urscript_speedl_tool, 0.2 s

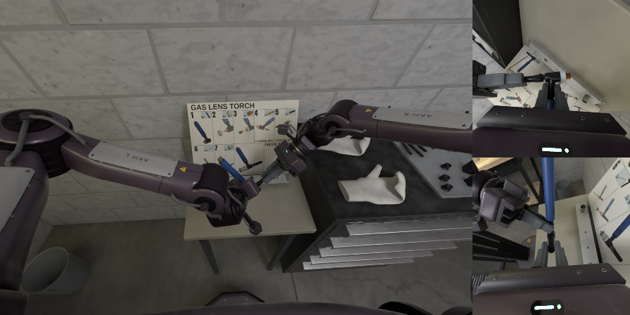R 95 491 345, -67 70 -25, -12 23 97, 13. L 34 515 327, 28 66 70, -79 58 -23, 13. Base. Camera 651, 0 75 66, 100 0 0

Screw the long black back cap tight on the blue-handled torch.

speedl(in_tool([0.002, 0.001, 0.000, -0.01, 0.01, 2.01]), a=5) # right
rq_move(235) # right
speedl(in_tool([0.000, 0.000, 0.000, 0.00, 0.00, 0.00]), a=5) # left
rq_move(254) # left
set_base([0.000, 0.000, 0.00])
